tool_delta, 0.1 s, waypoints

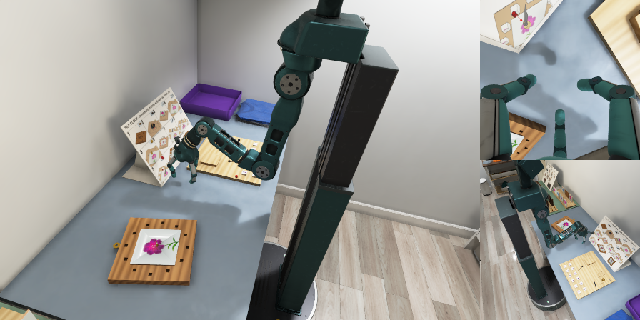R -150 777 905, 0 100 -1, 100 0 5, 72, tips 0 -52 153, 35 20 148, -36 21 150. Base. Camera 857, 5 60 80, 100 -9 0

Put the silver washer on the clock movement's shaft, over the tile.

R593522499500502526473t500515491i487493489m513493487
